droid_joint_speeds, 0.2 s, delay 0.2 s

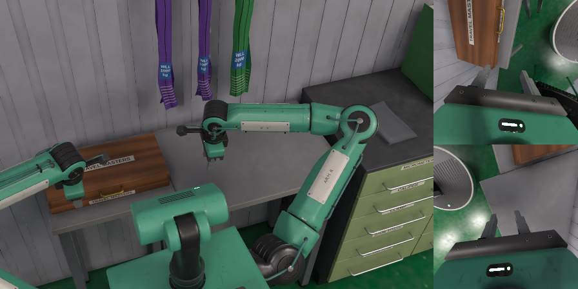R joints 145 50 -122 122 -64 79 -19, 469 -228 187, 17 2 -99, 97 -16 16, 40. L joints 144 43 -117 124 110 -75 -22, 478 171 207, 34 -2 -94, -94 7 -34, 69. Torso joints 462. Base. Camera -485 195 1282, 64 -30 -70, -40 -92 3

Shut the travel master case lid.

[0.00, 0.00, 0.00, 0.00, 0.00, 0.00, 0.00, 0.63, 0.00, 0.00, 0.00, 0.00, 0.00, 0.00, 0.00, 0.37, 0.000, 0.000, 0.000, 0.00]
